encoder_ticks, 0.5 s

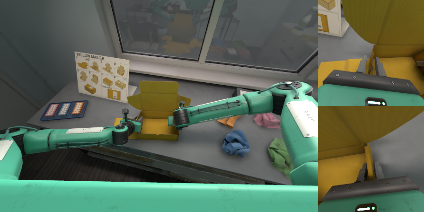R joints 79 30 -115 112 41 -69 100, 531 -97 29, 42 0 -91, -1 -100 0, 23. L joints 49 47 -92 121 -9 -61 86, 546 132 62, 81 -23 -54, -26 -97 1, 25. Torso joints 711. Base. Head 1 50. Camera 132 2 677, 64 1 -77, 2 -100 0
2951,2384,735,3326,2518,1269,3191,23,2610,2582,1004,3421,1940,1354,3030,25,711,0,0,2048,2059,2618

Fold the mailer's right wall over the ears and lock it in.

2948,2391,739,3324,2507,1281,3193,0,2655,2672,1034,3541,2079,1355,2994,25,711,0,0,2048,2059,2618
